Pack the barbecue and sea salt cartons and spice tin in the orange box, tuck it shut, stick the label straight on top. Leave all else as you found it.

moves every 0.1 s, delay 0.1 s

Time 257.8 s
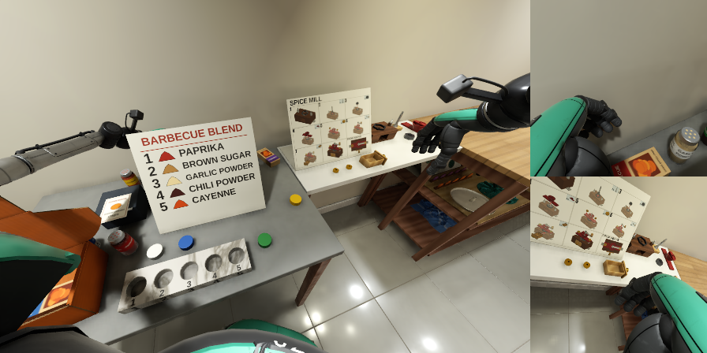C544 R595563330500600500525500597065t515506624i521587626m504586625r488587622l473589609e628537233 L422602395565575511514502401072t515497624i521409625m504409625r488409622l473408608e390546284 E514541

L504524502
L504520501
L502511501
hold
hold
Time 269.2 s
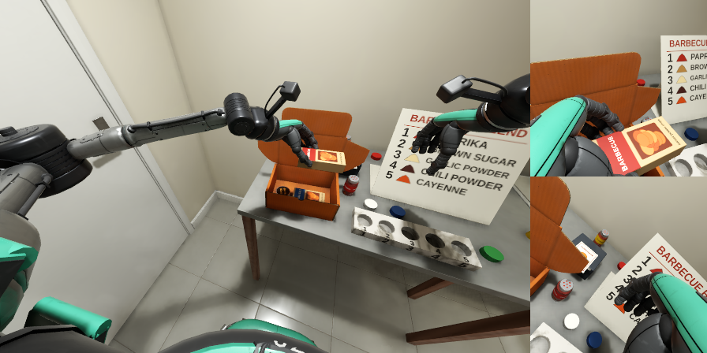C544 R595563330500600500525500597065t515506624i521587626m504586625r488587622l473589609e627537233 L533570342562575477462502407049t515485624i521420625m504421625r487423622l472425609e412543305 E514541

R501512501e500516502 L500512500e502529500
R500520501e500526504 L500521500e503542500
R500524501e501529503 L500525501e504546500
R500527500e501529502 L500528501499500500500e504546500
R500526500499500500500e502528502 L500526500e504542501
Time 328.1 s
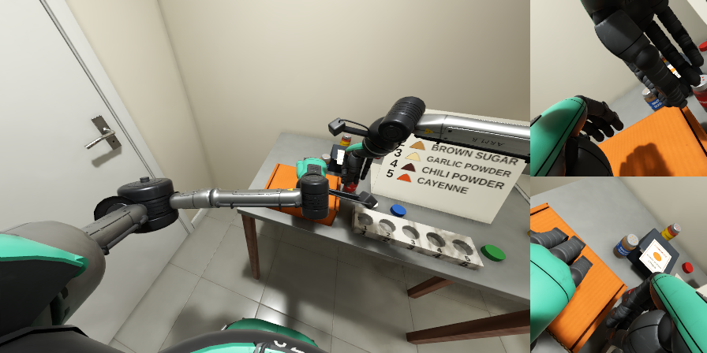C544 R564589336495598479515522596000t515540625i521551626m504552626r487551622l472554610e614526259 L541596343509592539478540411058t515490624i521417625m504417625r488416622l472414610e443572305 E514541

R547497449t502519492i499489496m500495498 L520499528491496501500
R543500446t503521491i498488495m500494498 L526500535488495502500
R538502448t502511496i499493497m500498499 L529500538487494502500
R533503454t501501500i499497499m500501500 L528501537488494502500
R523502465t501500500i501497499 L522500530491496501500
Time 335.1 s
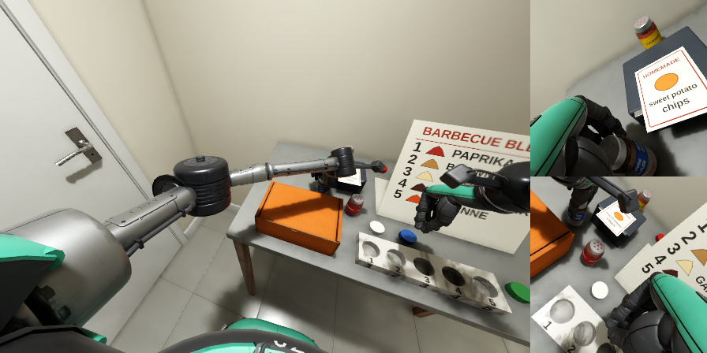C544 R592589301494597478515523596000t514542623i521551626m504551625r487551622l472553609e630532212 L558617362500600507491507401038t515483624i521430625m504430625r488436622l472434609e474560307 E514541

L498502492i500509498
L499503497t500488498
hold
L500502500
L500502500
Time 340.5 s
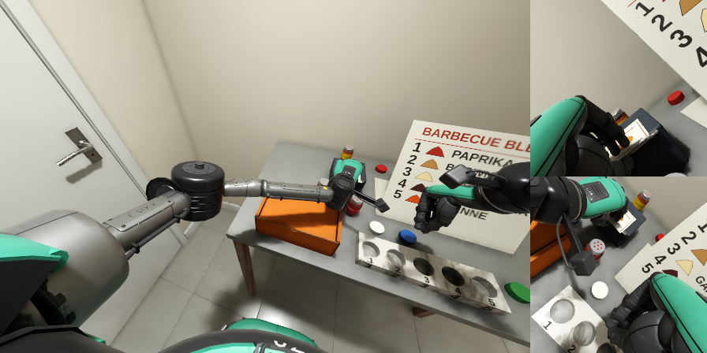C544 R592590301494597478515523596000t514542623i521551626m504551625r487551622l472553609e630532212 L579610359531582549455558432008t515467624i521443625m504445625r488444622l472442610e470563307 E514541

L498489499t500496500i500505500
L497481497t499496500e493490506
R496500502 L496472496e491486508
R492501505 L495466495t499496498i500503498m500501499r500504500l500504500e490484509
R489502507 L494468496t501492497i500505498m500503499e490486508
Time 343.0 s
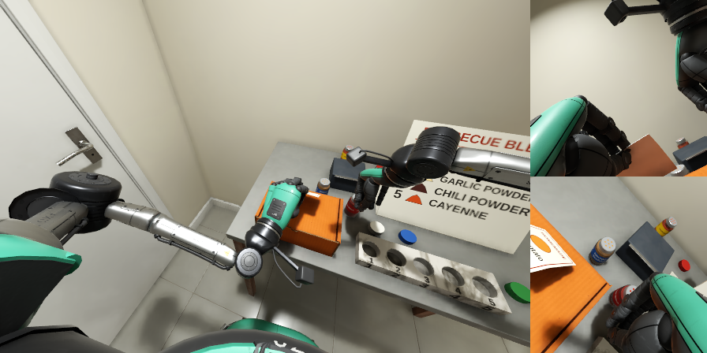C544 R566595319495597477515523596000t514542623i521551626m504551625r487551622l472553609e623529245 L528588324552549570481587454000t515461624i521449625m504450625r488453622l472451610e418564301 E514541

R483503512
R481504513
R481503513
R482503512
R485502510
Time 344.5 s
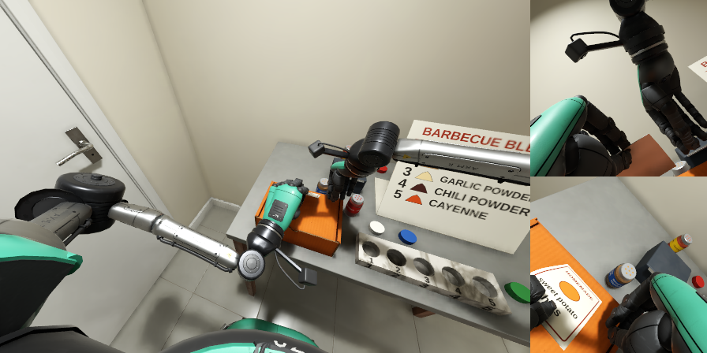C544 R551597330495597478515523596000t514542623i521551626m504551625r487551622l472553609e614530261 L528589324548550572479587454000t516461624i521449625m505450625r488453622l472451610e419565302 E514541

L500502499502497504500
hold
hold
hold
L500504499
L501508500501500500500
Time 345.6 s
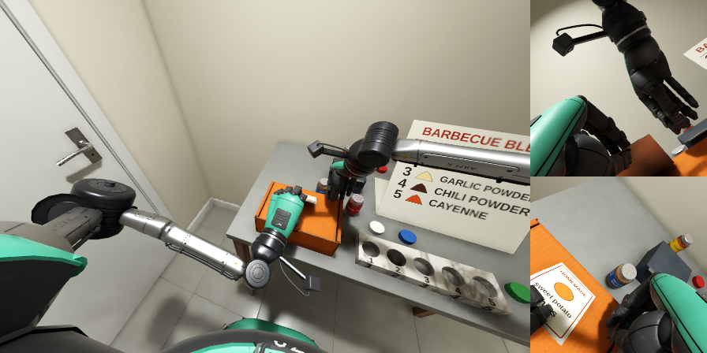C544 R550598330495597478515523596000t514542623i521551626m504551625r487551622l472553609e613531261 L527595324541550576476587456000t516461624i521449625m505450625r488453622l472451610e422569301 E514541

R475509510500499500500e482501519 L497509494498499501500
R472512511 L498509495497499501500
R473514509 L498511496497500501500
R482514506 L499509497497500501500
R494513502 L499508498497500501500
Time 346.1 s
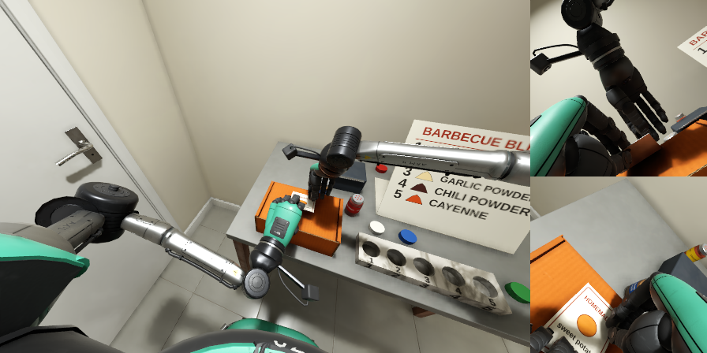C544 R537603335496597477514523596000t514542623i521551626m504551625r487551622l472553609e603532271 L526600321540553574475585453000t516461624i521449625m505450625r488453622l472451610e423571300 E514541

R500507500 Lt503491497m500505497
R501502499
hold
hold
R500503500 L501497502t502493498i499504499m500503499
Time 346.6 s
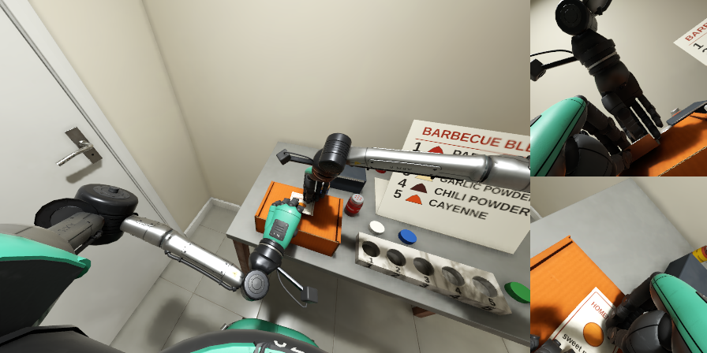C544 R536606336495597478514523596000t514542623i521551626m504551625r487551622l472553609e602534272 L526603320540556573475583450000t516461624i521449625m505450625r488453622l472451610e422571300 E514541

R501505500 L502494503t501498499i500501499m500501499
R501507499 L503492504t500501500i500499500m500499500r500499500l500499500
R501508499 L502493505t500501500m500499500r500498500l500498500
L502495504t500502500i500498500m500498500r500497500l500497500
Ri501501500 Lt500503500i500497500m500497500r500497500l500497500
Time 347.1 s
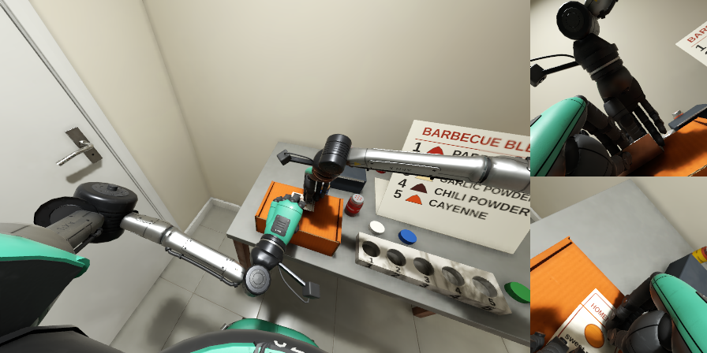C544 R536607337495598479514522597000t513540624i521548625m504550624r487551622l472553609e602534273 L527600322540556573475583450000t516462624i521448625m505449625r488452622l472450609e423570301 E514541

Rt501503499 Lt500507500i500492500m500492500r500493500l500493500
Lt500514500i500487500m500489500r500486500l500485500
R500507497i500502501 L499500498498500501500t500519500i500486500m500485500r500481501l500483500
L497500496495500502500t500517499i500489500m500488500r500487500l500490500
L494501493492500504500t499512499r500492500l501493500e495494501
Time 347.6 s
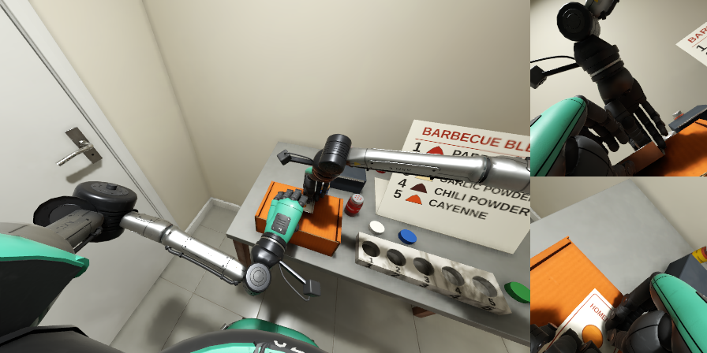C544 R536607337495598479514522597000t513540624i521548624m504550624r487551622l472553609e602534273 L527600322539556573475583450019t516473624i521438625m505439625r488440622l472438610e422570301 E514541

Rm500501501 L493501490490500506500t498505500r500497499
Ri501504501 L493501489488500507500t499495501
L493501491488500507500t500491501
Rt501503499 L494501493491500505500t500491500
Ri501504502 L496501495494500504500t500495500
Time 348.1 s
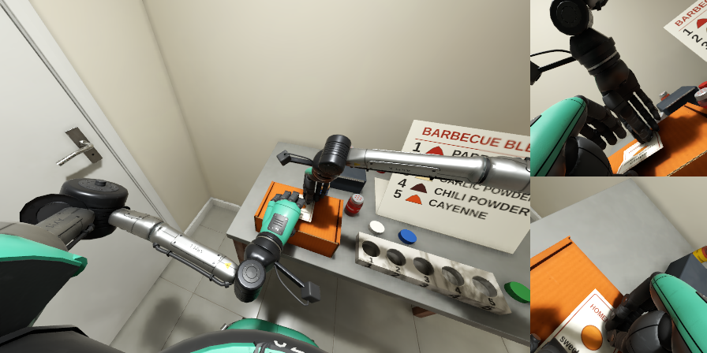C544 R536607336495598478514522597000t513539624i521547624m504549624r487551622l472553609e602535273 L524601317534571562467571437039t515484624i521429625m505430625r488429621l473428610e419568301 E514541

hold
hold
hold
hold
hold
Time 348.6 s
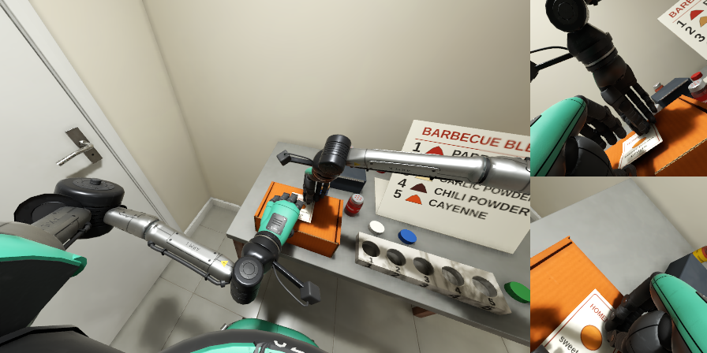C544 R536607336495598478514522597000t513539624i521546624m504549624r487551622l472553609e602534273 L522601315530576557464565433032t515477624i521429625m505430625r488429621l473428610e418567301 E514541

L500500502
L500501502499500500500
hold
Ri501505502
hold
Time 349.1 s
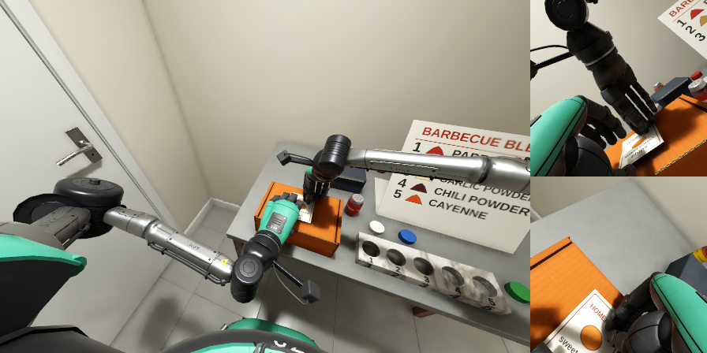C544 R536607336495598478514522597000t513539624i521546624m504549624r487551622l472553609e602534273 L522601315530577557464564432032t515477624i521429625m505430625r488429621l473428610e418567301 E514541

L500499501t500498500i500502500m499502500r500502500l500502500
Rt501503499 L500497505t500493500i500508500m499507500r500508500l500507500
L500495513t500497500i500503500m500502500r500505500l500505500
L504497529t501492498i500504499m500501500r500505500l500504500e499488506
L510500544499499501500t500499500i500502500m500501500r500501500l500503500e503486509
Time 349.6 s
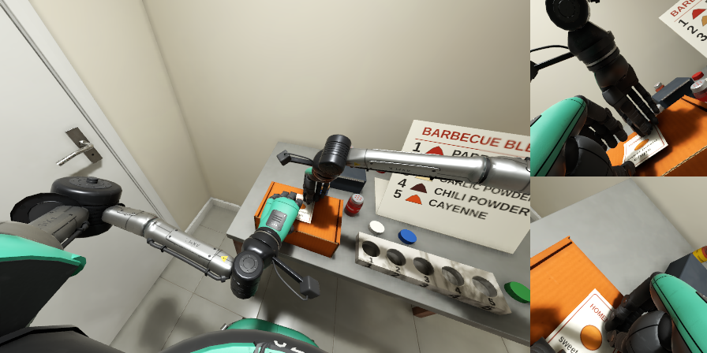C544 R536607336495598478514522597000t513539624i521546624m504549624r487551622l472553609e602534273 L522600318530577556464564432023t515472624i521435625m504434625r488435621l473433610e417566301 E514541

Rt501502499 L514503552498500501500t500498500i500504500m500504500r500504500l500504500e508488509
L515506550497500501500e509492508
Ri501506502 L511512535t500497500i500503500m500504500e509499505
L505515517m500503500e507504502
L499513499
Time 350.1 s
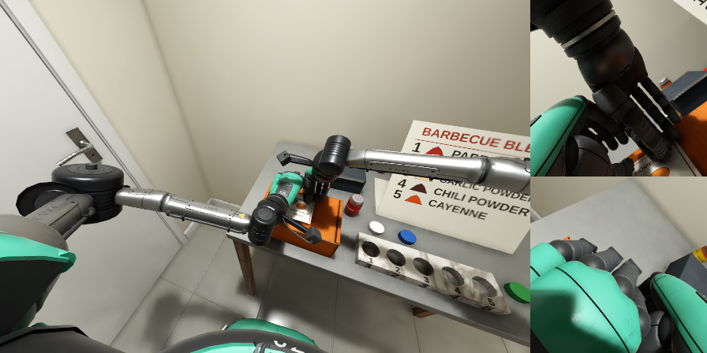C544 R536608336495598478514522596000t513538623i521546624m504548624r487551622l472553609e602535273 L528603340528579554464561430016t516469624i521439625m504437625r488439621l473437610e421561305 E514541

L494507485t500491497i500505498m500502499
L489504473t501484494i499511496m500505498
L487502467t502481492i499513495m500506497
L489500469t502487495i499508498m500504499e492503494
L494501474t501497499i500504499m500500501
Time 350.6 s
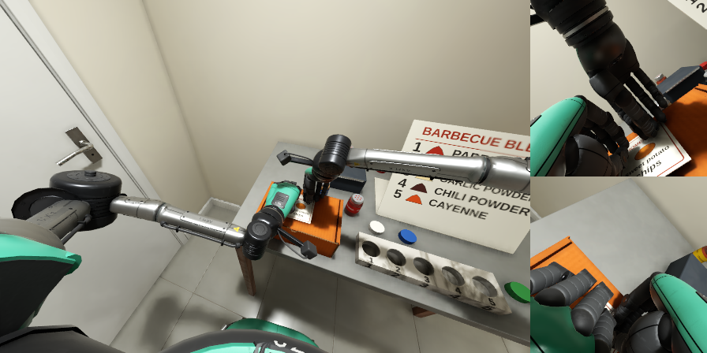C544 R536607336495598478514522597000t513538623i521546624m504549624r487551622l472553609e602534273 L524606331529579554464561430000t516454619i521445623m504444623r488439621l473437610e418564302 E514541

L504500481t500513505i500495502m500495503
L514501485t499513505i501494502
L522500489i500495501
L525501492t500507502e527510507
L521502497t501506502e523506506
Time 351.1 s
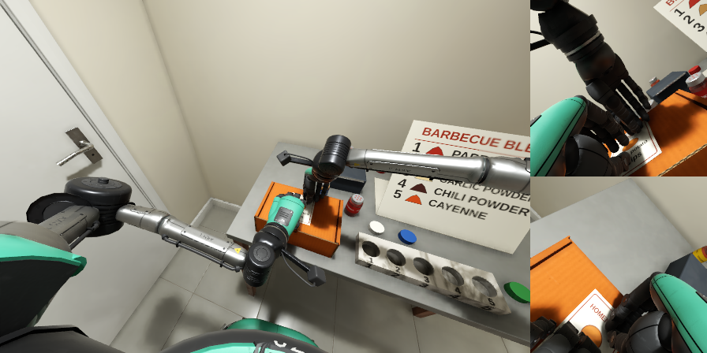C544 R536607336495598478514522597000t513538623i521547624m504549624r487551622l472553609e602535273 L526606322529579555464562430006t514461623i521440625m504440625r488439621l473437610e423568302 E514541

L514502503t502507502
L507502504t502508502
Lt502508502
Rt501503499i501505502 Lt502508502
Rt501505498i501504502 Lt502509502
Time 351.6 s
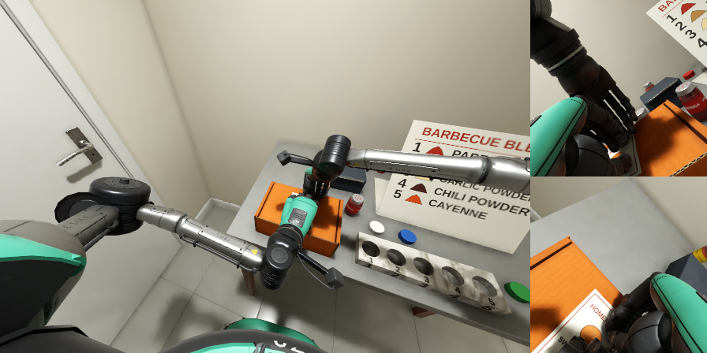C544 R536607336495598478514522597000t513539623i521547624m504549624r487551622l472553609e602535273 L534606320529579555464562430009t515464624i521440625m504440625r488439621l473437610e430570304 E514541

R500505499t501504499i502505502 L500501502t502512501i500497500m500497500r500497500l500497500
R501495499t500498500i502510503m500507502r500506500l499505500 L497493501t502520501i500492500m500491500r500492500l500493500
R503482497t500486501i503521504m500516502r500513500l499510501 L491483502t501527500i500487500m500484499r500490500l501491500
R513469490t500479501i501528503m500519501r500518501l500518500 L481473510t500528499i500486501m501484500r500486500l501488500
R525464480t501481500i499517500m500512499r501512499l500512500 L472467519t499509499i500490500m501483499l500489499e466472499
R537466472t502486500i498509498m500509499r500509499l500511499 L465466528t498496500m500493500e457466494
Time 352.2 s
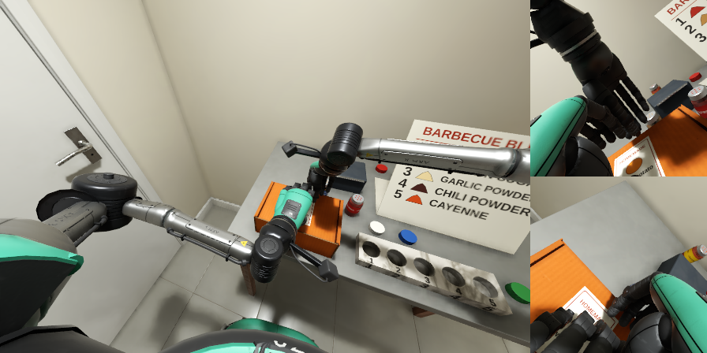C544 R538600334495597478514523596020t513529624i524567628m504563626r487563622l471564610e605531270 L530599321529579554463561430047t517490624i521429625m504426625r488428621l473427610e425567303 E514541

R544469469t501497500i498501498m500505500r500506499l501506499 L463468531t498491501m499500501e455465488
R545473469t501501501i499500499 L465471530
R541475472t500503501 L469474527t500497500
R531481479i500499500 L476481521m500502500
R520488486 L484487514m500501500
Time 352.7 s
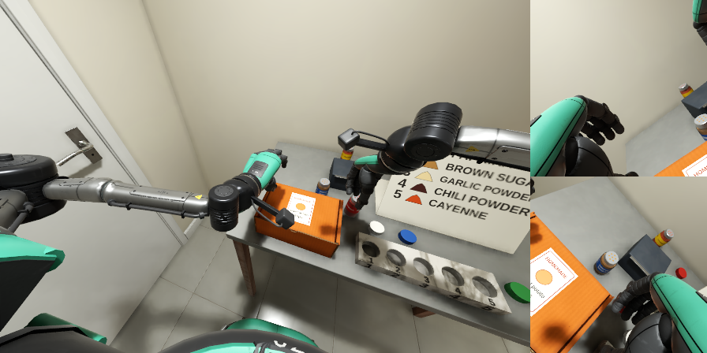C544 R559585319495597478514522596039t514519624i522574626m504572625r487573621l472575609e621526248 L512584337529579554463561430048t515485625i521422625m504421625r488422621l473420609e403550297 E514541

R510494494t501501500 L492494507
Rt501501500i499499500
L500500501
R500500500
hold
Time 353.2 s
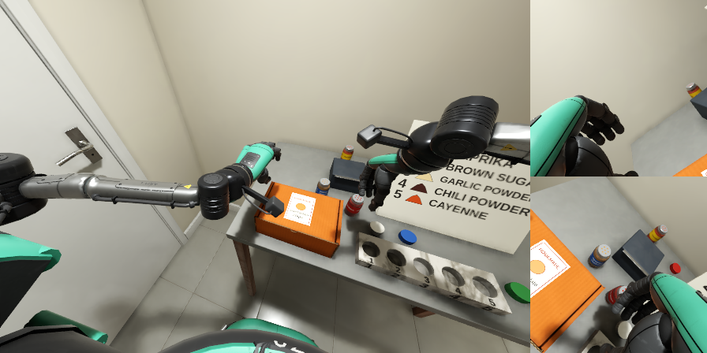C544 R564582316495597478514523596037t515520625i521573626m504572625r487573621l472575609e624526242 L508581341529579554464561430047t515484624i521422625m504422625r488422621l473420609e399547294 E514541

hold
hold
hold
hold
hold
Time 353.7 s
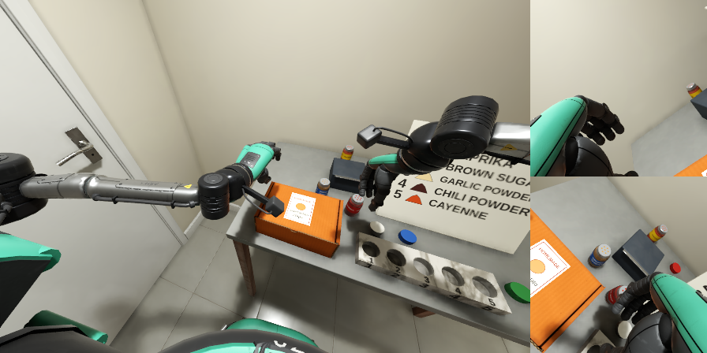C544 R564582316495597477514523596037t515521625i521573626m504572625r487573621l472575609e624526242 L508581341529579554464561430047t515484624i521422625m504422625r488422621l473420609e399547294 E514541

hold
hold
hold
hold
hold
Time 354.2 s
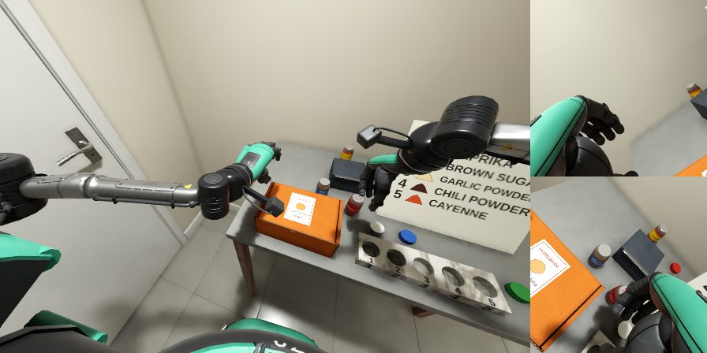C544 R564582316495597477514523596037t515521625i521573626m504572625r487573621l472575609e624526242 L508581341529579554464561430047t515484624i521422625m504422625r488422621l473420609e399547294 E514541

done
